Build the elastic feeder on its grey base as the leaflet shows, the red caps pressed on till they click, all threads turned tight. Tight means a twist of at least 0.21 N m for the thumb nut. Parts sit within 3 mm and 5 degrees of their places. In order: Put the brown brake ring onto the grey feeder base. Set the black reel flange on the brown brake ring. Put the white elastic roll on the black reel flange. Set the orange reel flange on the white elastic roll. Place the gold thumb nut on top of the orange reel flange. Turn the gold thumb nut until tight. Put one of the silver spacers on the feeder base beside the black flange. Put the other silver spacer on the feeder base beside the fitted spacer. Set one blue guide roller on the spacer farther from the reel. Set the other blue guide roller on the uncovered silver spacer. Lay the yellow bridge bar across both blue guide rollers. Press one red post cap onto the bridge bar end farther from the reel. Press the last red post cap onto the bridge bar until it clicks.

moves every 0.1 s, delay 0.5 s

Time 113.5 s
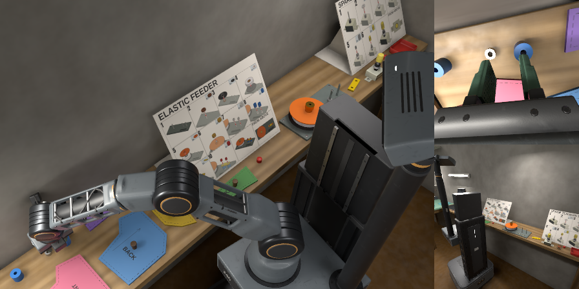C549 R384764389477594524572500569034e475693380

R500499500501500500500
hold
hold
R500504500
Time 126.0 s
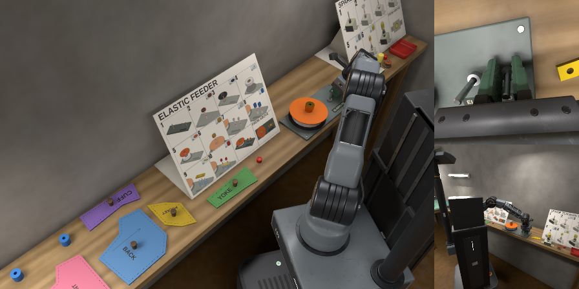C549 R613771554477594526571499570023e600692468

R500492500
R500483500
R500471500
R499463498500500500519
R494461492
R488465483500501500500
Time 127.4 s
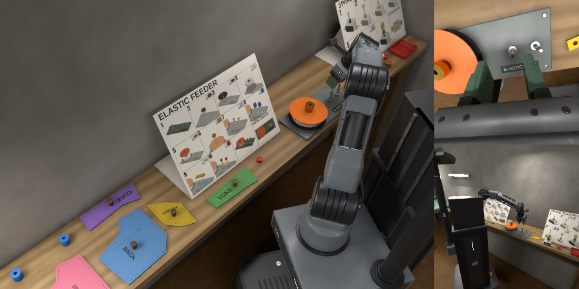C549 R601746538478594527574498568044e591671448

R469487457500502500500
R470488459500502500500
R474492464499502501500
R480498472
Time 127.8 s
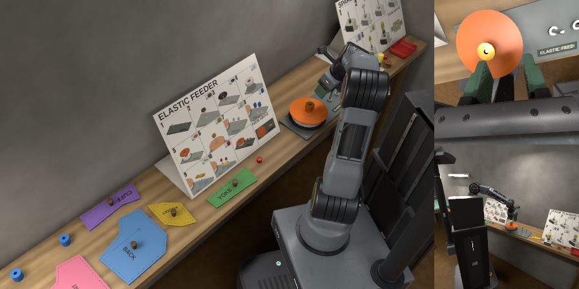C549 R588741518479594527577499564044e583661429

R487506483499501500500
R493511492
R498508497
hold
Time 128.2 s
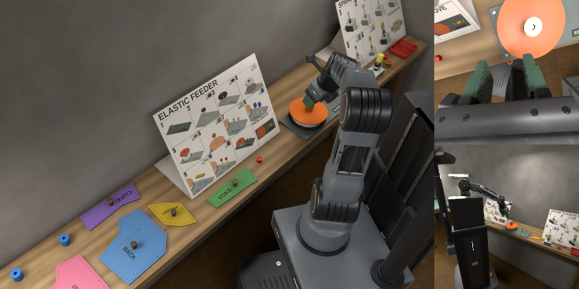C549 R574736499479594528579499561044e579658408

R500500500
hold
B500500501
B506500510
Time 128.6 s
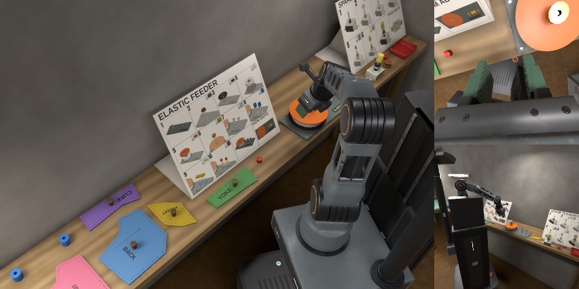C549 R572739496480594528580499561044e579658405

B516500525
B527501538
B536501545
B542501552
R498500499 B543501557
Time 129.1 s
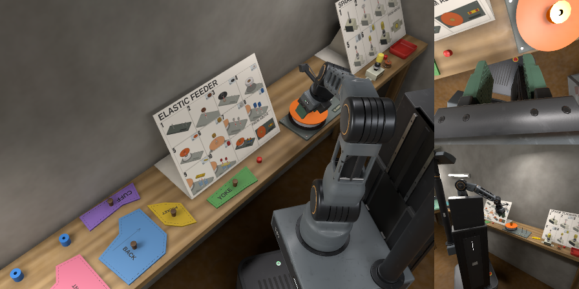C549 R567739494479594527577499563044e578658404

B542501558
B537501551
B529500540
B518500525
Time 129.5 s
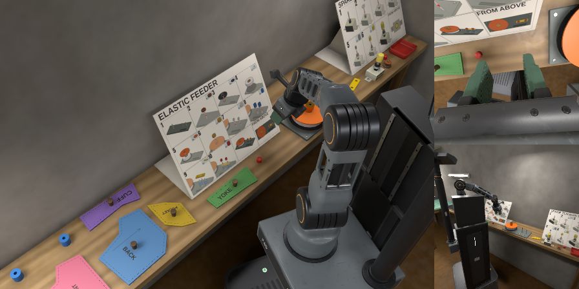C549 R538739483475594523566499575044e565658397

R502500501 B508499510
hold
R501500501
hold
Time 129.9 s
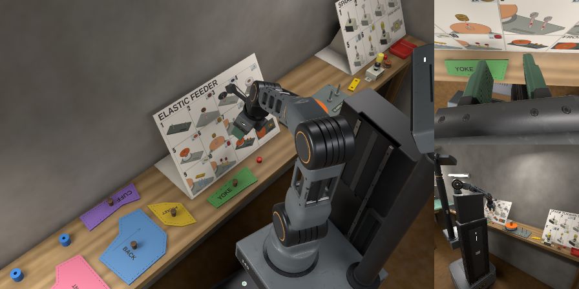C549 R514739470472594520555499584044e552658387

hold
R493499498 B500500500
R484498494500501500500
R473496489500502500500
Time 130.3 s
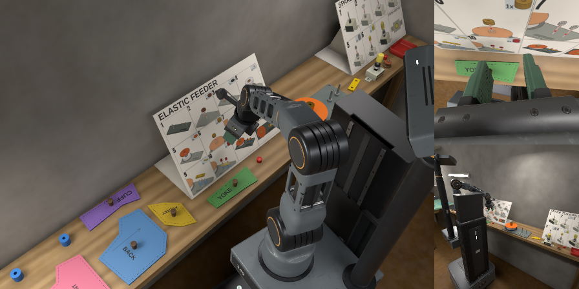C549 R512739468471594519554499584044e551658386

R463495484500502500500
R457494477500502500500
R455494471500502500500
R456495467500502501500
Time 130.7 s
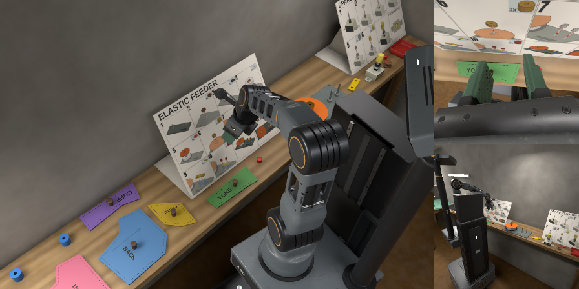C549 R509739467472594519554499584044e551658386

R457497465500503501500
R458499464500503500500
R458500463499502500500
R457503463499502501500
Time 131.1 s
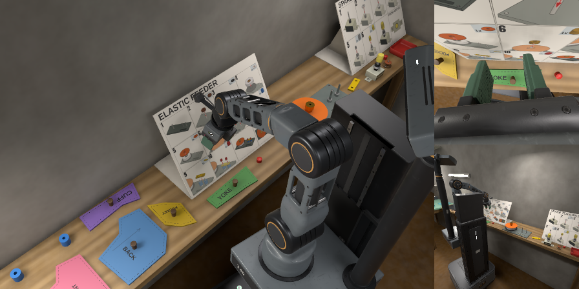C549 R489736455473594521557499582044e552658385

R457506464500503501500
R456508466500503500500
R455510469499502501500
R454512471499502501500
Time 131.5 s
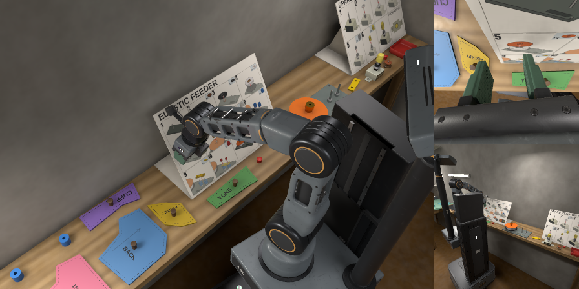C549 R473736441474594522560499580044e551658387

R453513473500503500500
R452515475500503500500
R452516476499502501500
R451517477499502501500
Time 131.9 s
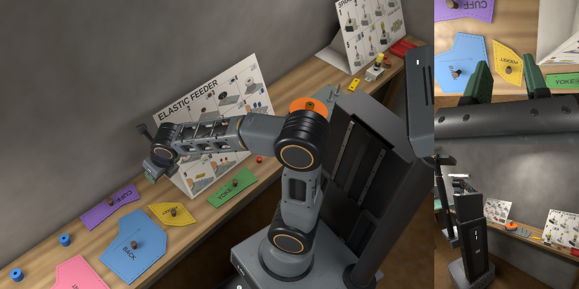C549 R453739426474594523564499577044e540658391

R451517478500502501500
R451518480500502500500
R451518480500502500500
R451519481500502501500
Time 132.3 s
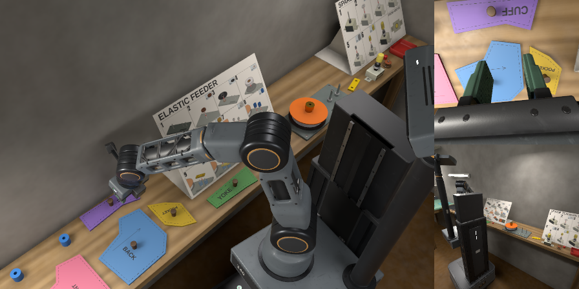C549 R430746413475594523567499574044e521663392

R452519482500502501500
R456521483500502501500
R464522486
R477520492500501501500
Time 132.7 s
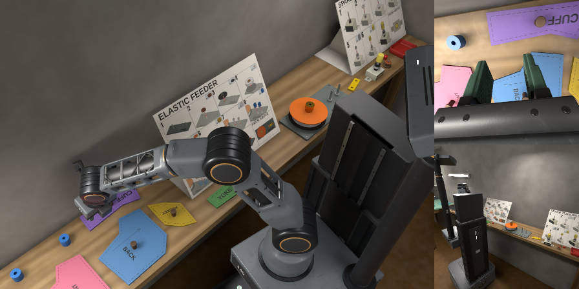C549 R409754404476594524570499572044e501675390

R488517497
R495510499
R499503500499500500500
hold
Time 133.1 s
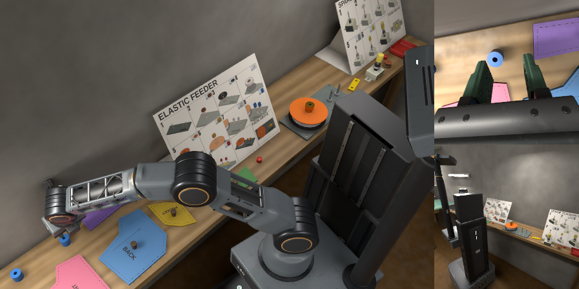C549 R391763397476594525571499570044e486691386

R500500501500500500500
R500501501
R501505501
R502509502
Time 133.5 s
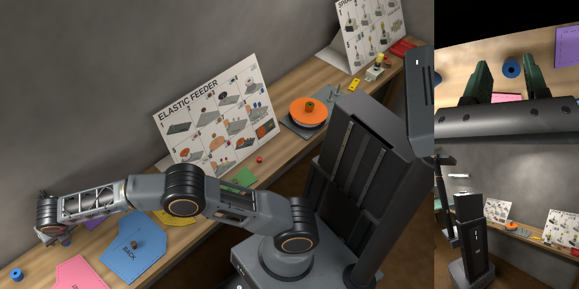C549 R389766396476594525572500570044e482696386

R501512502
R501513501
R501512501
R500509500
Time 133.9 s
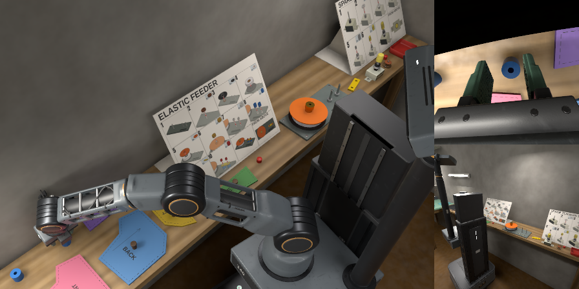C549 R390768396476594525572500570044e482696386

R500505500
R500502500
R500501500
R500501500500500500460
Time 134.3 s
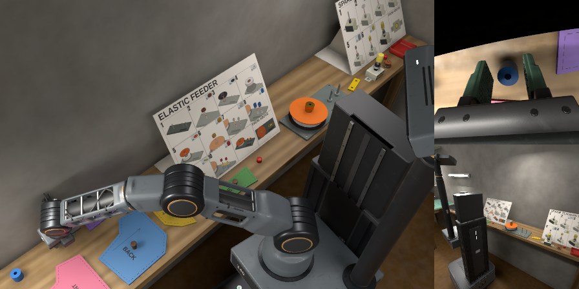C549 R390773397476594525572500570044e482698386

R500500500500500500460
R500499500500500500460
hold
R500500500500500500465
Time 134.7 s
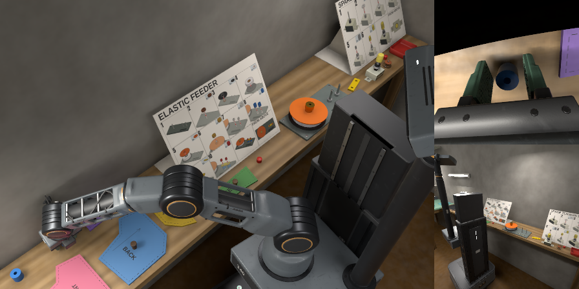C549 R390774397476594525572500570044e481698386

hold
hold
hold
hold
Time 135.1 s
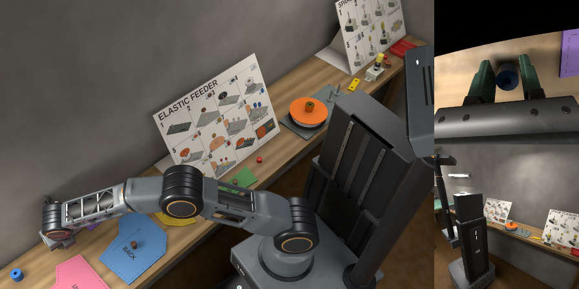C549 R390774397476594525572500570027e481698386

hold
R500493500
R501485501
R508475504
R518469508
R529468513500499500500
R537471517
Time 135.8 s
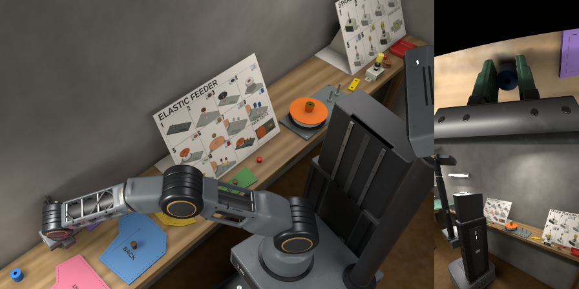C549 R390773397476594525572500570027e481698386

R542474519
R544477520500499499500
R545478520
R545479521500499499500
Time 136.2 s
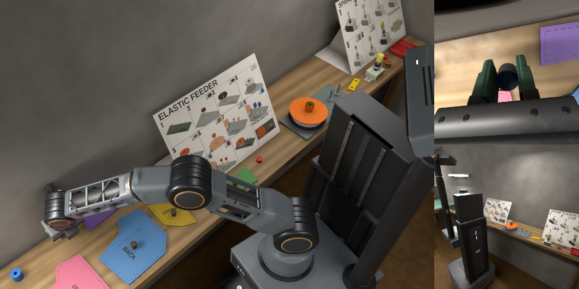C549 R400759401475594525571500570027e489686388

R544479522
R544480523500499499500
R544480524
R543481524500499500500
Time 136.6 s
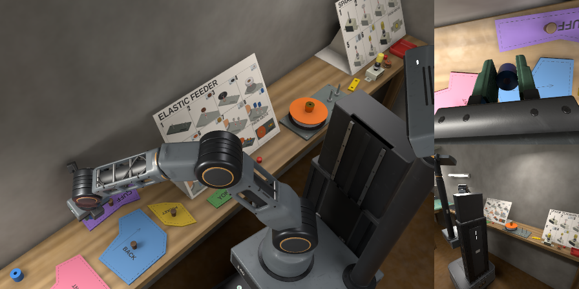C549 R416750409475594524570500571027e506671391

R543482526500499500500
R543483528500499499500
R542485530500499499500
R541487531500499499500
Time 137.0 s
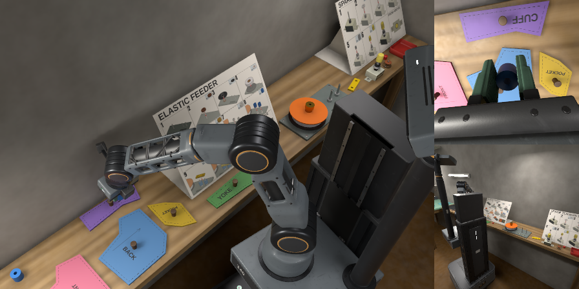C549 R436741419475594524569500572027e525662393

R540489533500499500500
R540491535500498500500
R539493537
R539495537501499499500
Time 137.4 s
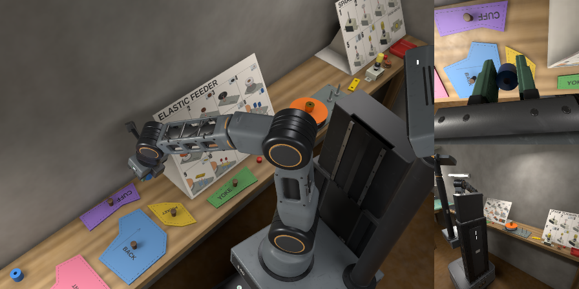C549 R457733433474594523568500574027e541658391

R539498537501499499500
R539500537500499500500
R540501536500499500500
R542502534500499499500
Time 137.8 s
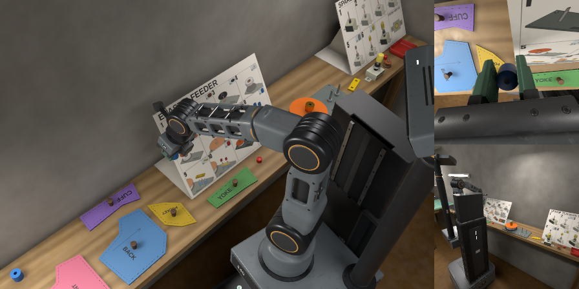C549 R472730447473594522566501575027e550658388

R543504533500499499500
R544506532501499500500
R545507530501499500500
R545507528500499499500
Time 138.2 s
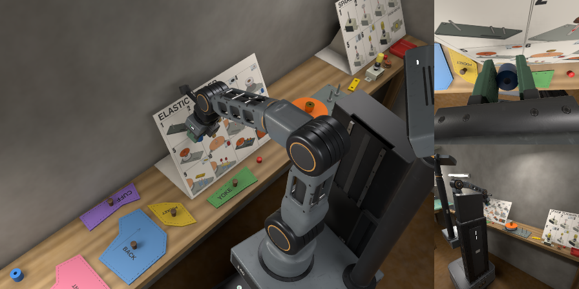C549 R489729463473594522564501576027e550658387

R541510524500499499500
R535513520
R523514513
R511514507
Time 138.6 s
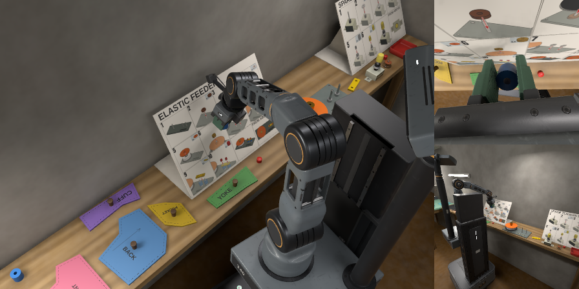C549 R508732476472594522563500578027e549658390

R504509503
R501503501500499500500
hold
R500499500500500500500
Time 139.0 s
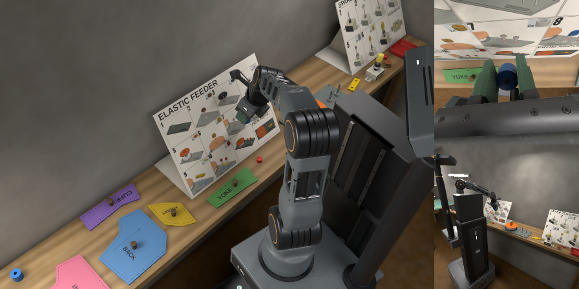C549 R523737485473594521562500578027e549658397

B499500499
B492500496
B480500490
B466500483
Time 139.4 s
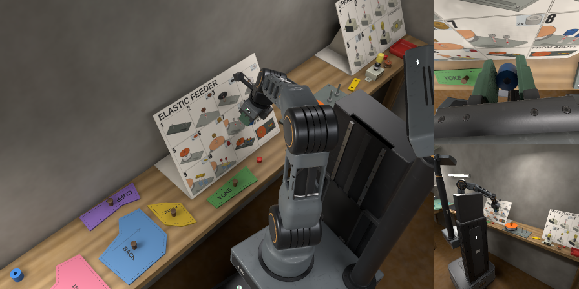C549 R524739485473594521562500579027e548658398

B455501477
B447501473
B442502472
R501500500 B441502471
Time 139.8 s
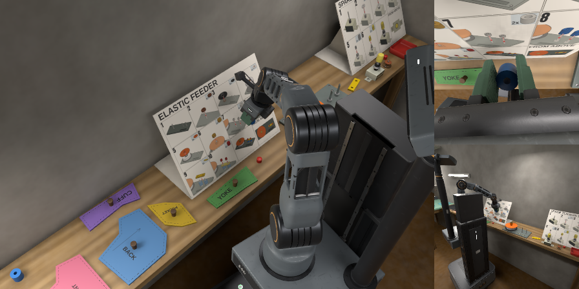C549 R530739490474594522563500577027e552658401

B445501473
B452501478
R499500500 B462501481
R499500500 B475500487
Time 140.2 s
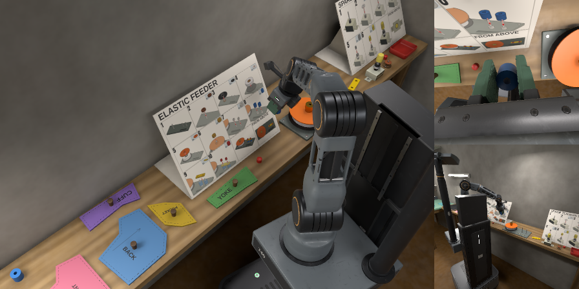C549 R559739505475594524570500572027e571658414

B489500496
hold
hold
hold
